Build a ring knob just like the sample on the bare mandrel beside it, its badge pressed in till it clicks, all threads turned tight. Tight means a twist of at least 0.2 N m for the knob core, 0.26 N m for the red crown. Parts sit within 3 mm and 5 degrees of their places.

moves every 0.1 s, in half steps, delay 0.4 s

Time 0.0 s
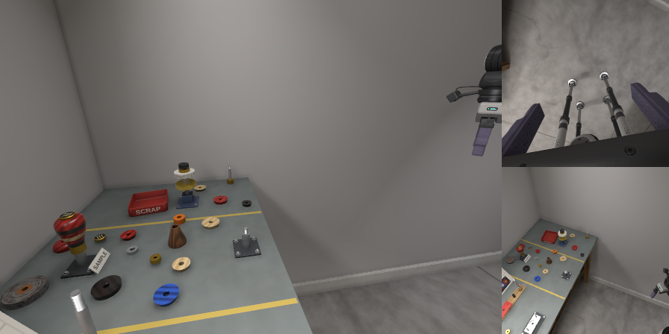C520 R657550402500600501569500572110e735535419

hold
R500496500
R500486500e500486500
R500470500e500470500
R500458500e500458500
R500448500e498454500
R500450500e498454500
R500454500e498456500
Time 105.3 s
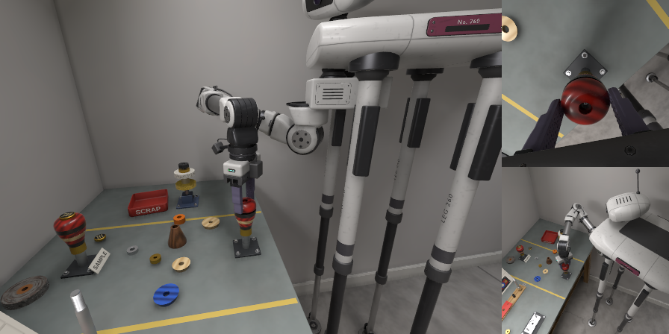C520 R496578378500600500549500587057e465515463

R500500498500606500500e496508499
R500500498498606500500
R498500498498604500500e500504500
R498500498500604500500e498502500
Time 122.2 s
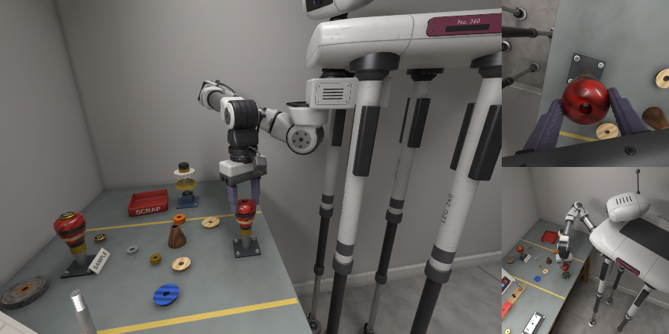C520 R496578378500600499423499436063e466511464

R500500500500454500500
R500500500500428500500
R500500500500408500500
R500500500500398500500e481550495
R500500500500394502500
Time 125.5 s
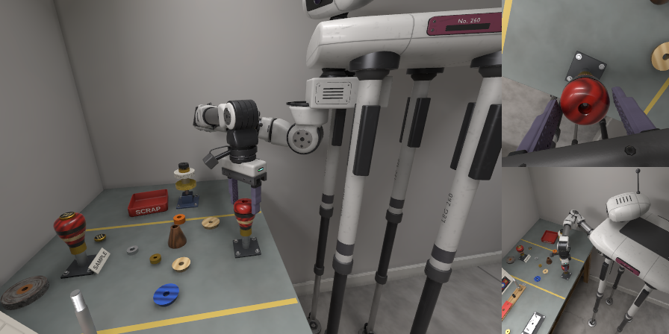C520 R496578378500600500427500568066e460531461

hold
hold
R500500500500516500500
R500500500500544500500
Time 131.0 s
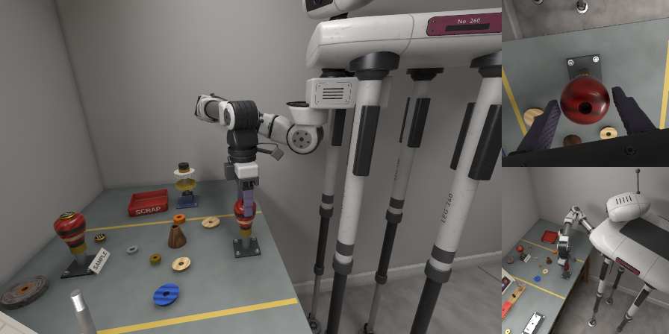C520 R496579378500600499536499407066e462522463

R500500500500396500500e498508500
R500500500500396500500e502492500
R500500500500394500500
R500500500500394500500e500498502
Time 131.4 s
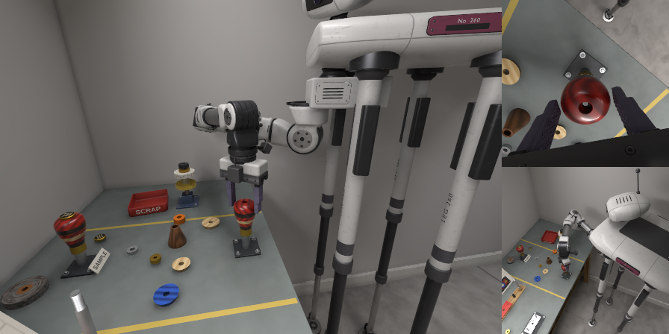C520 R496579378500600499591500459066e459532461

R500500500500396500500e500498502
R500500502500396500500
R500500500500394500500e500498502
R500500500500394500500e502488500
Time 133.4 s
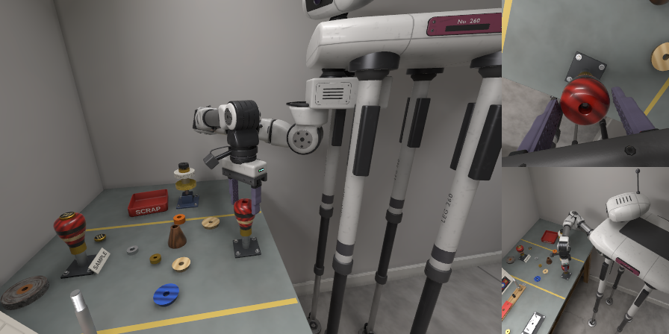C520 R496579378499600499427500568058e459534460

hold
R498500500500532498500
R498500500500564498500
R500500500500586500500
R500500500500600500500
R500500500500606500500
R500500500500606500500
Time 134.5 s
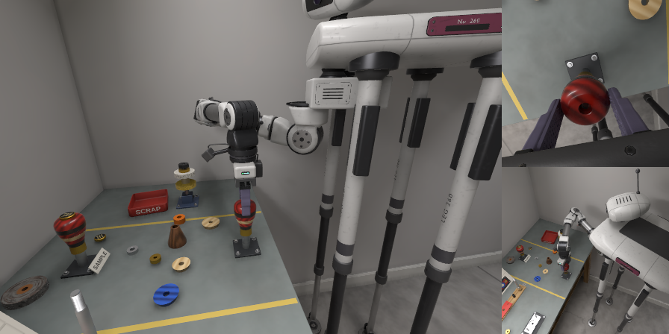C520 R496579378500600500496500600057e461525462

R500500498500606500500e502492500
R500500498500606500500e500498500
R498500498500606500500e496510497
R498500498500606500500e500500500
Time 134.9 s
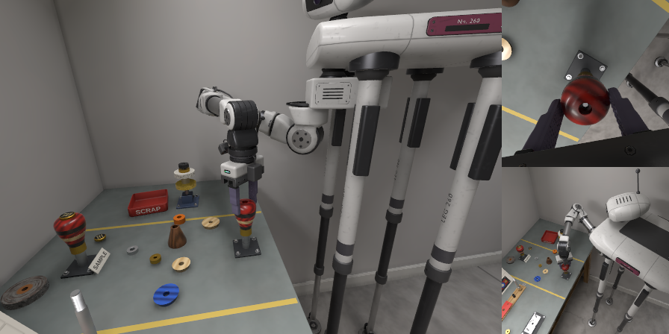C520 R496579378500600499568500574057e464515463

R498500498500606500500e498502500
R498500498500604500500e498500500
R498500498500598500500
R498500498498588500500e500504502
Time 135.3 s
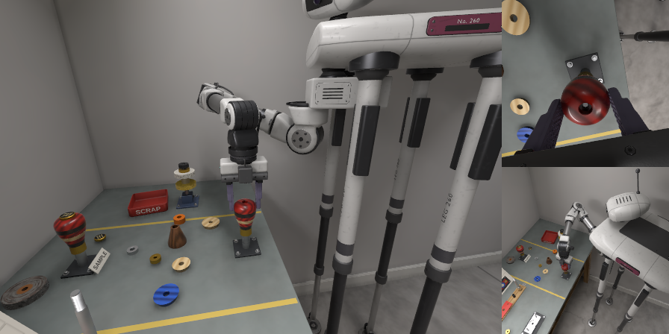C520 R496579378500600500600500504057e465514463

R498500498498578500500e496514501
R498500498500570500500
R498500498500562500500e502494502
R498500498498554500500e496518501
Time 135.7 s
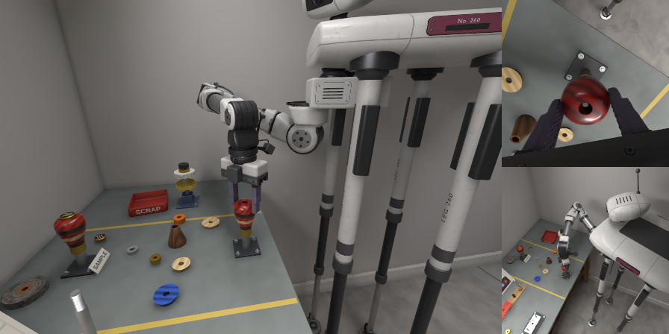C520 R496579378500600500570500429057e465513463

R498500498498546500500
R498500498500540500500e498502500
R498500498500536500500
R500500498500534500500
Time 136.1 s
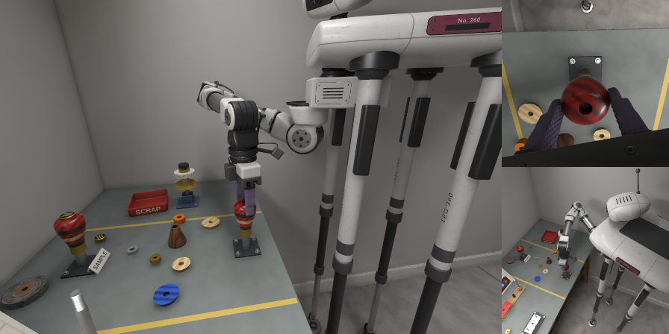C520 R496579378500600500533500405057e465512463

R500500498500532500500e496508501
R500500498498528500500e492526501
R500500498498524500500
R500500498500524500500
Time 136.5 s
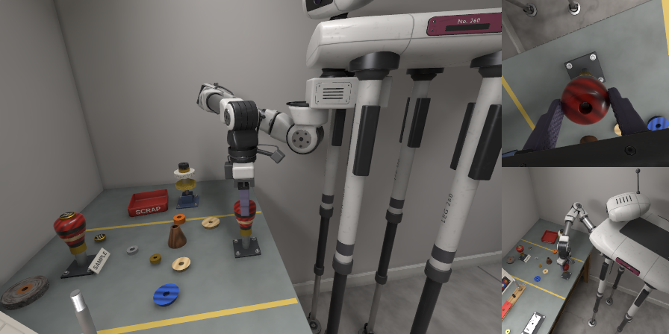C520 R496579378500600500502500400057e465513463

R500500498500522500500e500498502
R500500498498520500500
R500500498498516500500
R500500498500514500500
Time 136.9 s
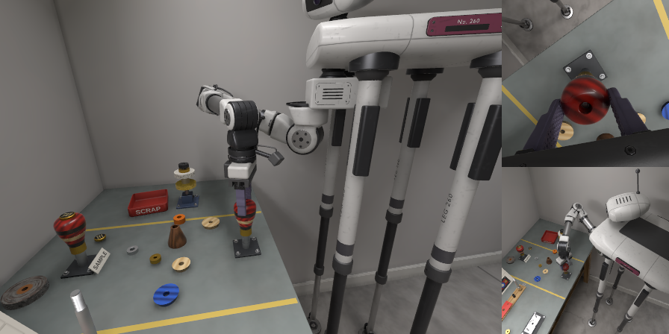C520 R496579378500600500479500402056e465514463

R500500498500514500500
R500500498498514500500
R500500498498510500500
R500500498500508500500
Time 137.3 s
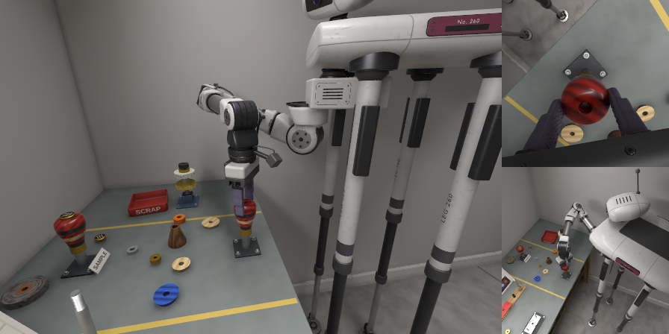C520 R496579378500600500467500406056e465514463

R500500498500506500500
R500500498498504500500
R500500498498506500500
R500500498500506500500
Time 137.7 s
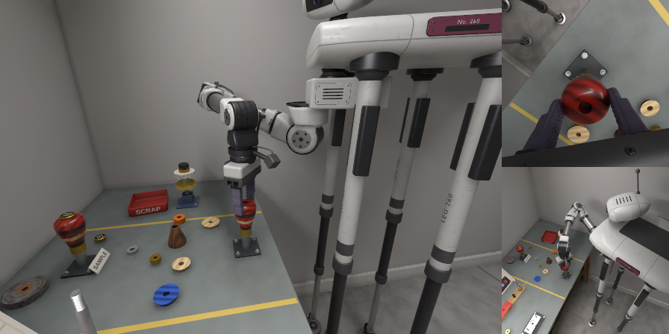C520 R496579378500600500458500409056e465512463

R500500498500506500500
hold
R500500498498506500500
R500500498498506500500
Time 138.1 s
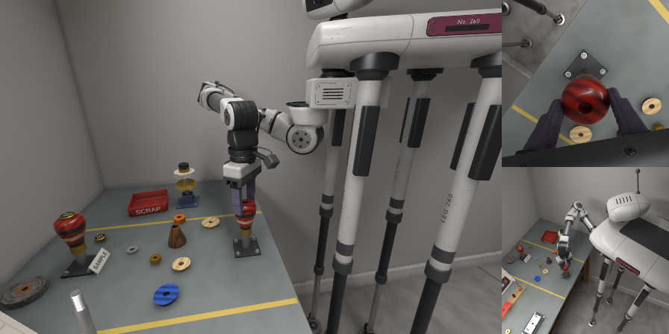C520 R496579378500600500455500411056e466512463

R500500498500506500500
R500500498500506500500
R500500498498506500500
R500500498498506500500
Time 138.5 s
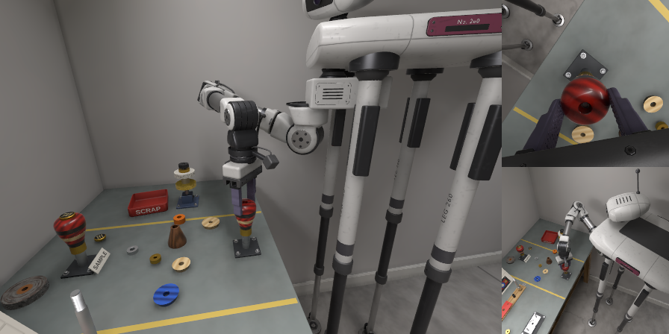C520 R496579378500600500452500412056e466511464

R500500498500506500500
R500500498500506500500
hold
R498500498498506500500
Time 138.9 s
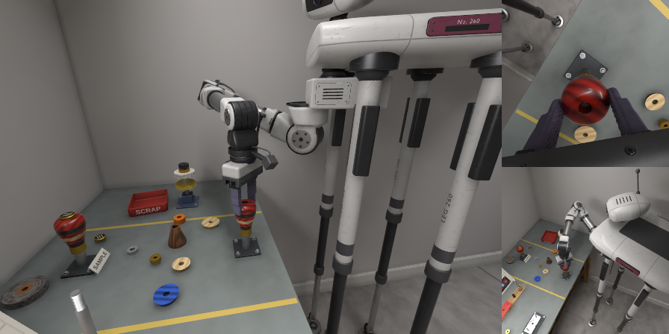C520 R496579378500600500448500414056e466510464

R500500500500500500500
hold
hold
hold
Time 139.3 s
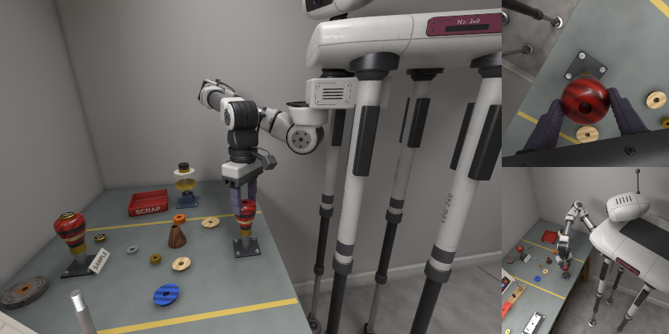C520 R496579378500600500446500416056e466510463

hold
R500500500500498500513
hold
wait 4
R498480500
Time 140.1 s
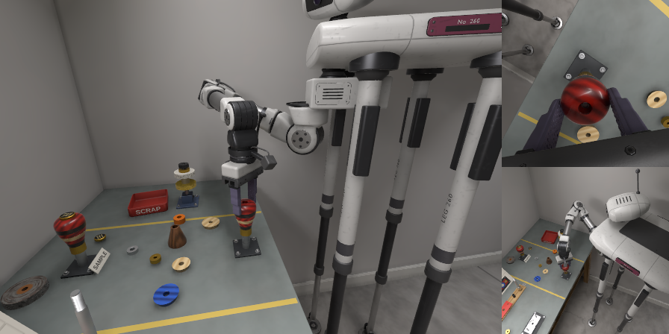C520 R496579378500600500445500416056e466510464

R490460500500500500475
R461460504500502500500
R428474507500504500500
R403492510500506500500e504522529
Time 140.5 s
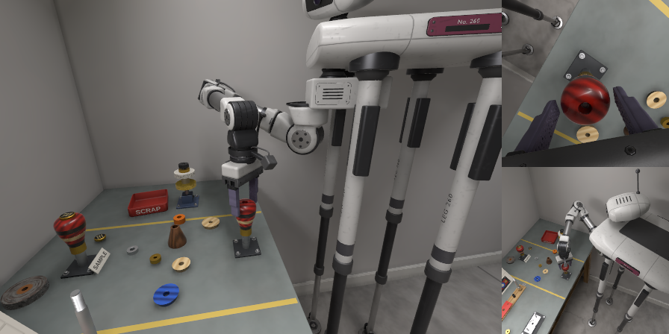C520 R496579378500600500446500416069e466510464

R393504510500506500500
R389510509502506500500
R387510509502508500500
R385510511500508502500
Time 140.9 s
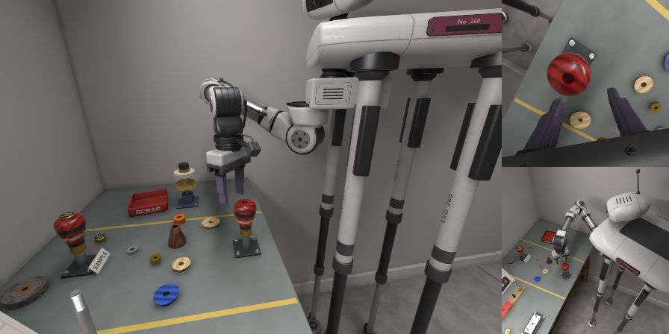C520 R485571379500600500444500417047e469509468

R385510511500506502500
R387510509500506502500e489522492
R388510507500508502500e486522486
R387510509500508502500e485520479
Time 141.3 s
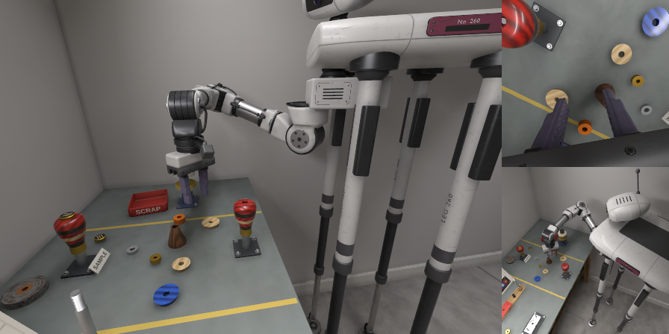C520 R461573381501600501440501420044e468514471

R387510509500506502500
R387510509500506502500
R385510509500506502500
R386510507500506502500
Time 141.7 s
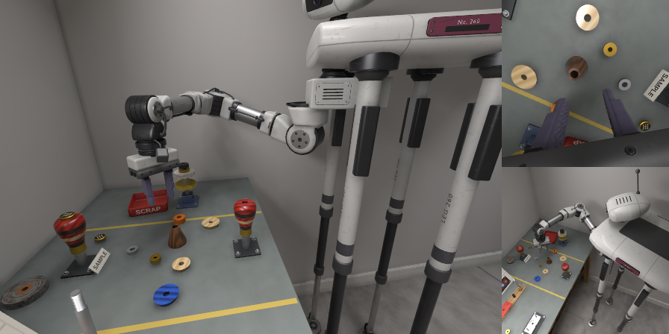C520 R437575383500600500436500423044e466518470

R388512507502508500500
R392522508502508502500
R400540507500506502500
R424562505500504502500
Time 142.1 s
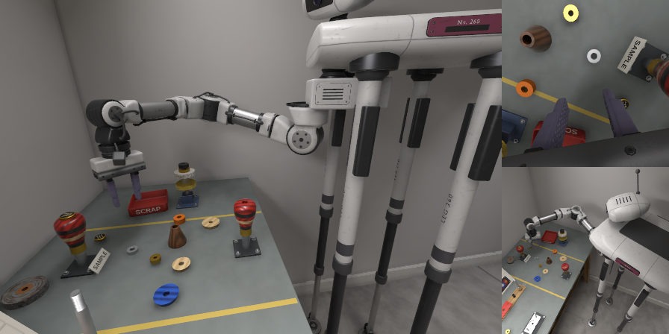C520 R413577386500600500433500426044e462522464

R453578501
R478568499
R492546499
R500522500
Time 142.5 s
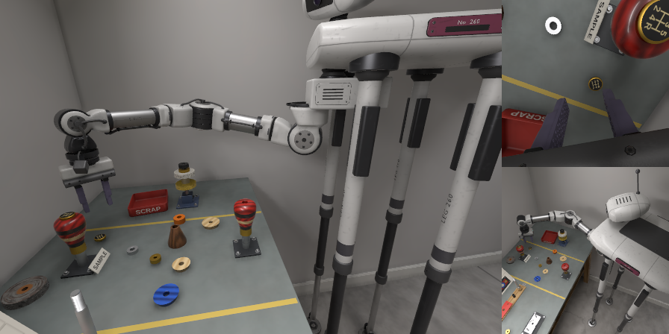C520 R391583388500600501429501430044e458527451

hold
R500500498
hold
R500502500
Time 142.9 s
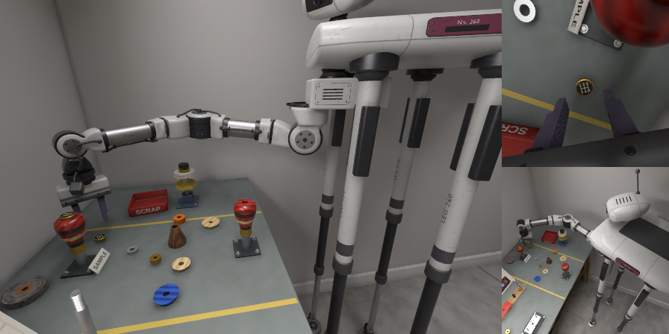C520 R387596388500600501429501430044e456534446

R499516504500502500500
R497530506
R497542504
R498548502
R500540502500500502500
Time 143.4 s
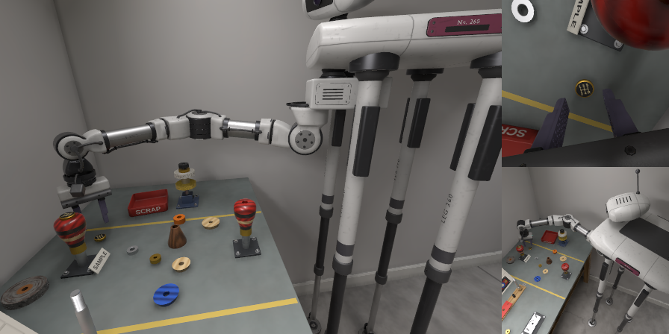C520 R387596388499600501429500430044e456535447

R500528502
hold
hold
hold
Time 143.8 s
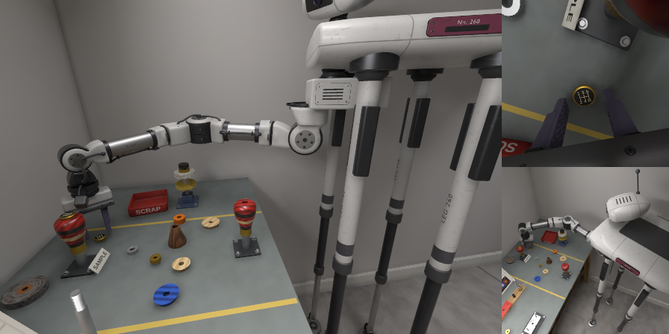C520 R386606389499600501428500430044e456540447

R500500500500500500477
hold
hold
hold
hold
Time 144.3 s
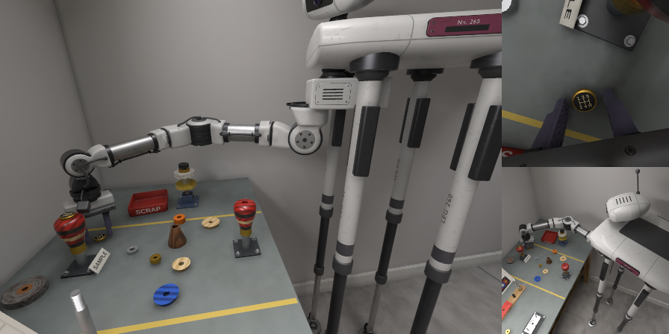C520 R386608389499600501428500430044e456541448

hold
hold
R500500500500500500490
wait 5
R500478498
R500454498
R502426500
R504408501500498500500
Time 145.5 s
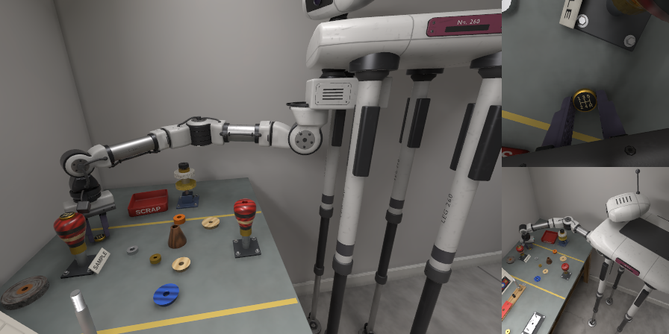C520 R386608389499600501428500430028e456541448

R510394498500490500500
R521394495500478498500
R543408494500454498500
R564430494500432500500
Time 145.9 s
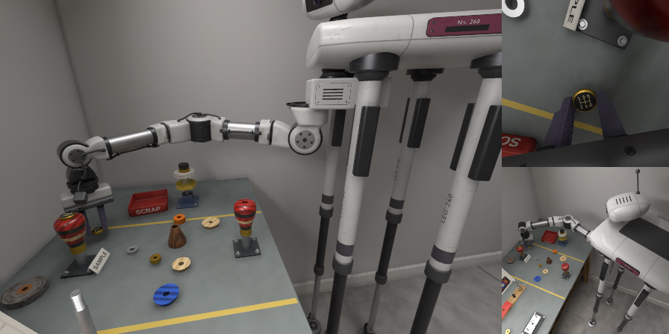C520 R386599389498600501428500430028e456536448

R574456495500422500500
R576476493500418498500
R576488493500416498500
R576492493500418498500e510504538
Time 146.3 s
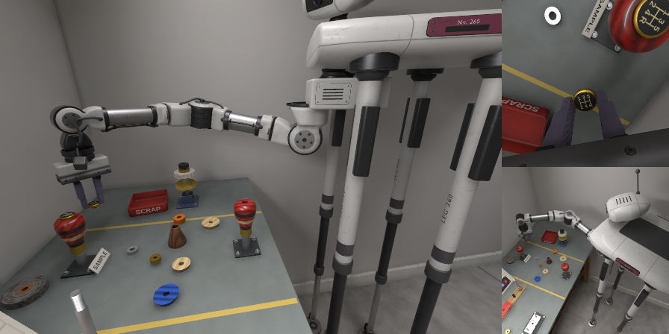C520 R391578388499600501442500418028e458525450

R576492493500418498500e509512536
R576494493500418498500e508508529
R576494493498418498500
R576494491498416498500
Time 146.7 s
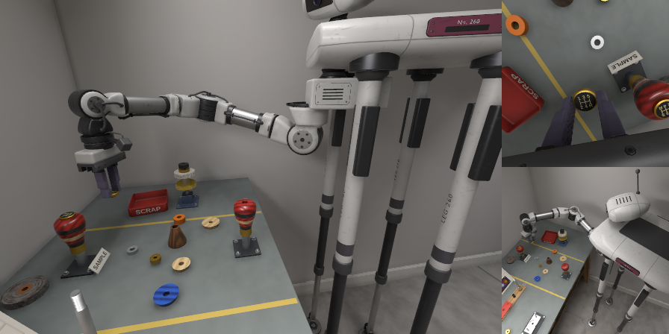C520 R407571387498600501498501400028e461521459

R576494491500416498500
R576494493500418500500
R576494493500418500500
R576494493500418498500
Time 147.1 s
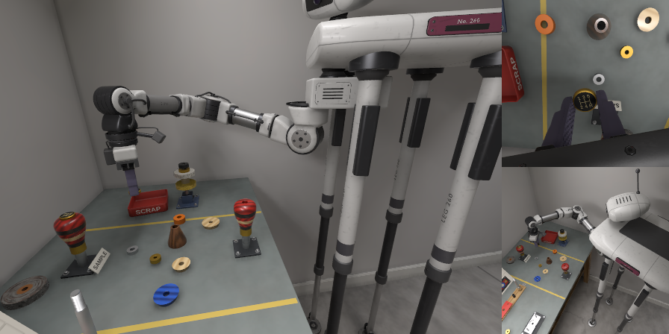C520 R424570385499600501556501417028e463523466

R574494493500418498500e509480507
R574492493500418498500e509478507
R576492493500418498500
R576494491498418498500
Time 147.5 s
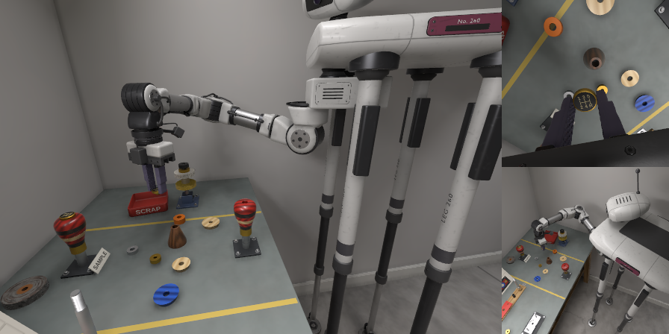C520 R440568383498600500594502465028e464524470

R576494491498418498500e501492496
R576492491500418500500e503480496
R576492491500418500500e496494487
R574494493500416500500
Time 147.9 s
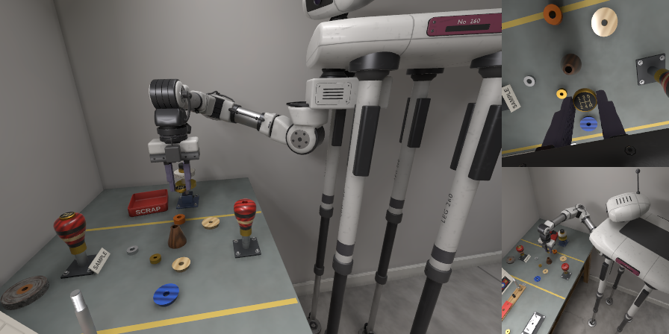C520 R456567382499600501597501525028e466522471

R574494493500416498500e489504476
R574494491500418498500e495484479
R572496493500424500500e493488477
R564498494500430500500e486506472
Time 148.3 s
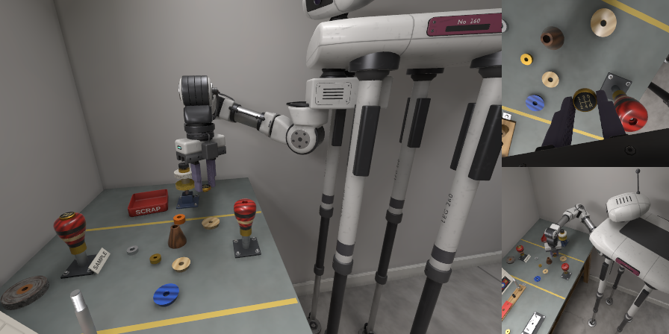C520 R475565380499600500559501581028e464522469

R545506497500448498500e488514476
R529512496500470498500
R514510498500486500500
hold
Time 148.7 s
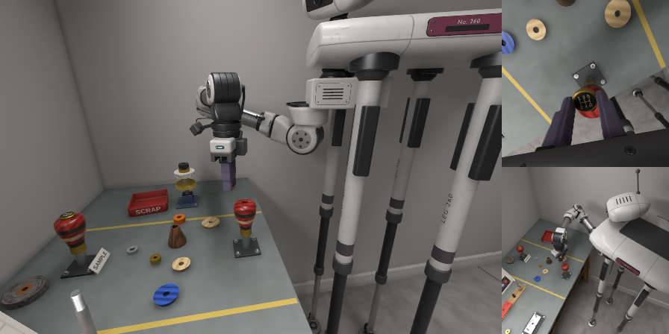C520 R489564378499600500510500599028e463520465

hold
hold
R500516500
R502532500
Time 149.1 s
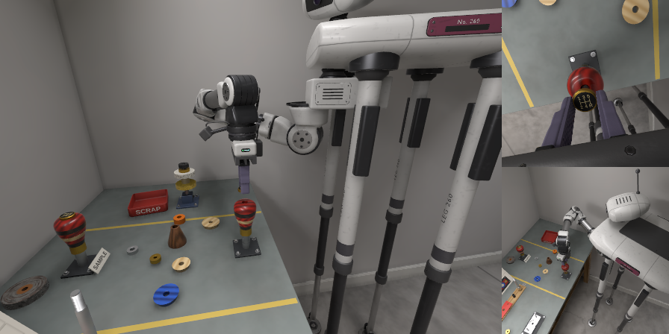C520 R496566378500600500483500599028e461522461

R502534502
R500526500498500498500
R500518500
R500514500500500500510
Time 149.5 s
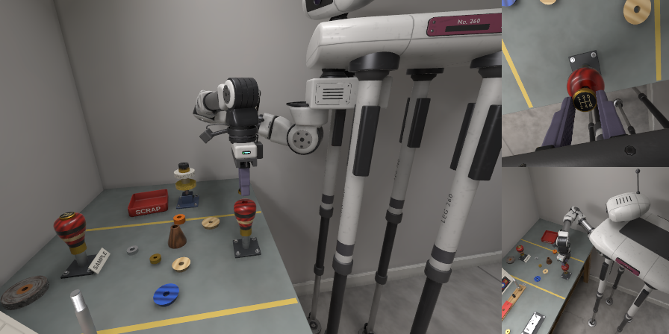C520 R496568378500600500483500599028e461522461

hold
hold
hold
hold
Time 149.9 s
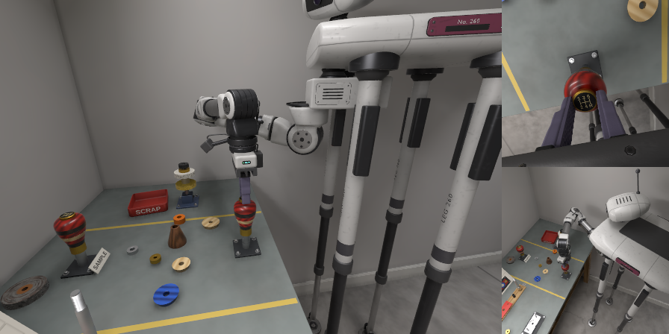C520 R496573378501600499483501599028e461526462

hold
R498492500
R498486500
R498486500
R500488500
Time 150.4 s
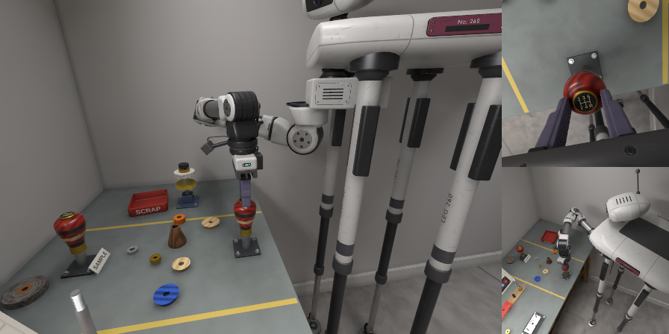C520 R496574378500600500483500599038e461526461

hold
hold
R500500500500500500462
hold
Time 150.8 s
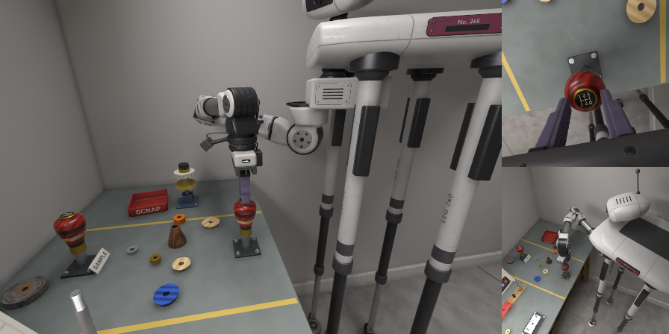C520 R496572378500600500483500599038e461525461

hold
hold
hold
hold
hold
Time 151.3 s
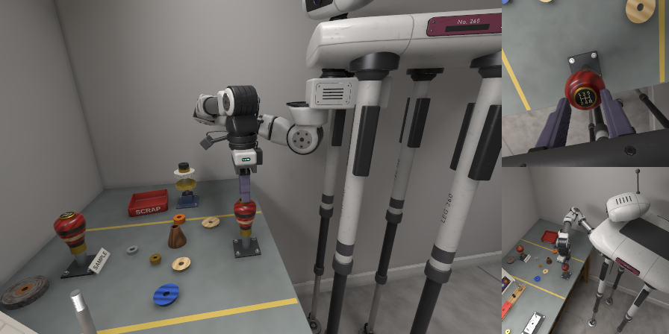C520 R496571378500600500483500599036e461525461

R500504500
R500510500
R500512500
R500510500
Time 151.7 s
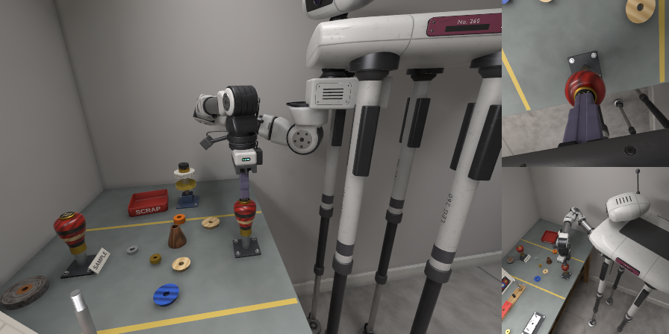C520 R496571378500600500483500599000e461525461

R500510500
R500514500
R500518500
R500522500
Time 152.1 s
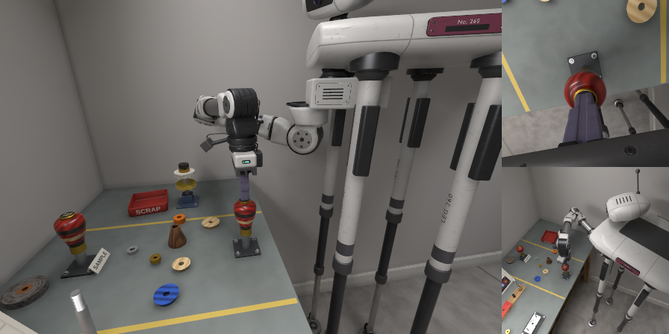C520 R496573378500600500483501599000e461525461

R500522500
R498524500
hold
hold
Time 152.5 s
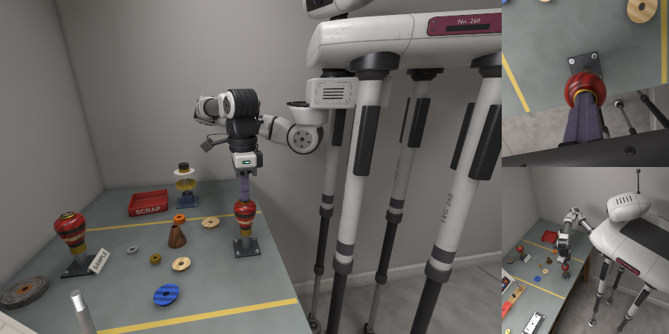C520 R496573378500600499483501599000e461526461

R500508500
R500488500500500500540
R500458500500500500540
R500428500500500500540
R502420500500500500540
R500424502500500500540
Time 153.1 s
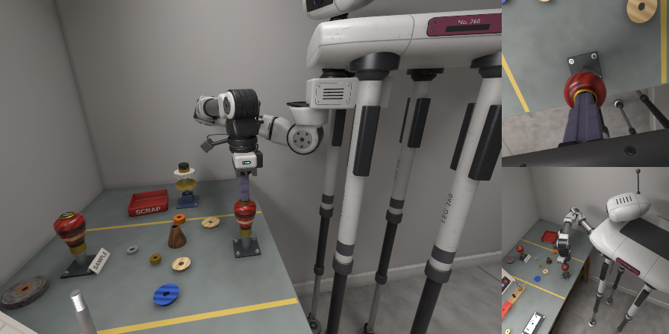C520 R496573378500600500483500599000e461525461

R500442502500500498540
R500464500500500498540
R500484500500500500529
hold
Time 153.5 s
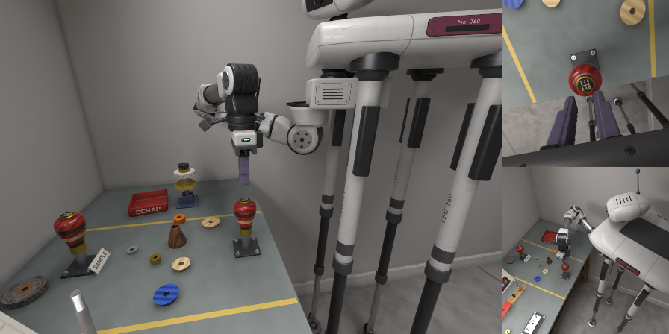C520 R496558378500600500483500599029e462519461

hold
hold
hold
hold
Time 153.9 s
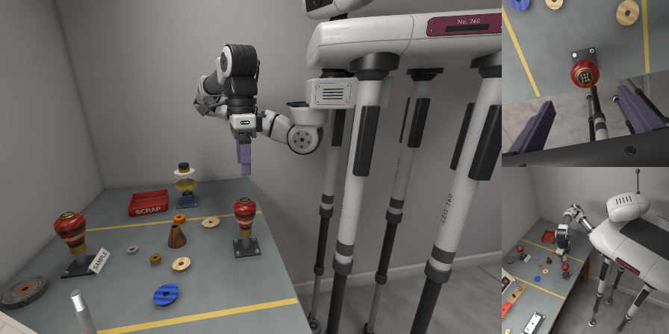C520 R496551378500600499483501599080e463516460

hold
hold
hold
hold
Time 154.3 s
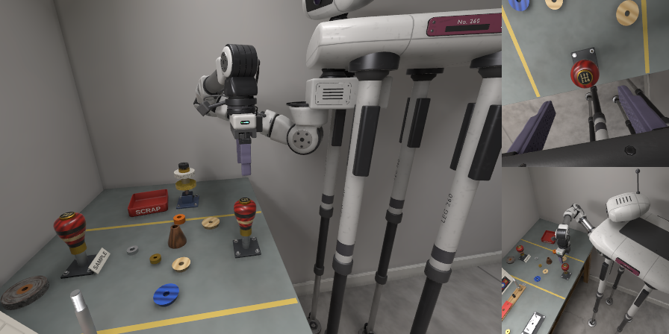C520 R496552378500600499483501599080e463516460

hold
hold
hold
hold
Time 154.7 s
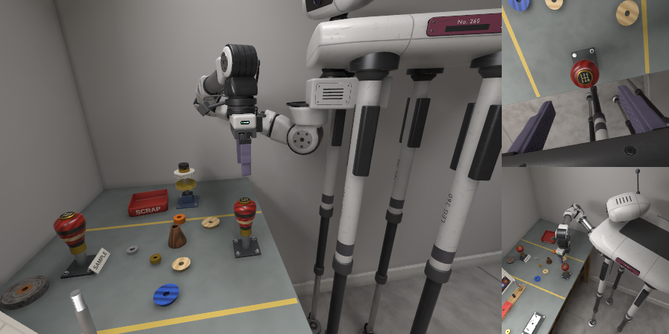C520 R496552378500600499483501599080e463516460

done
